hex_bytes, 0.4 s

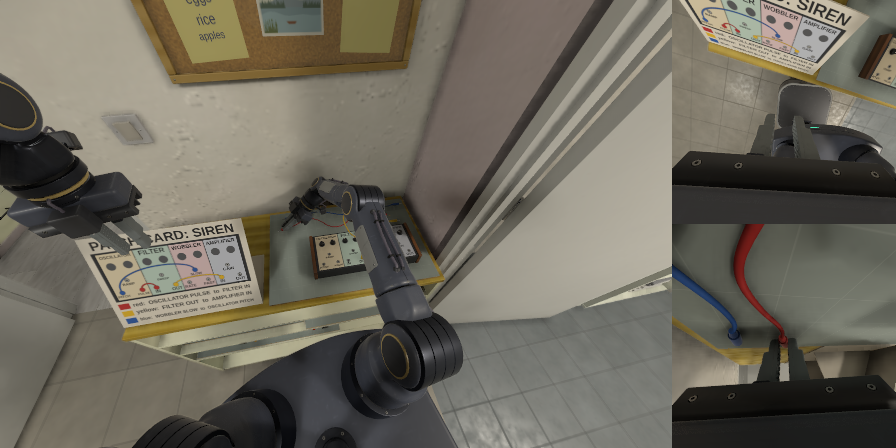R -207 720 575, -70 64 -33, 42 0 -91, 9. L -344 315 214, 0 100 0, 92 0 38, 22. Base. Camera 745, 0 77 63, 100 0 0

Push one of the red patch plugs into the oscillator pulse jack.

65F84E6867E59AC754FFF800800800800800800CD9800800800
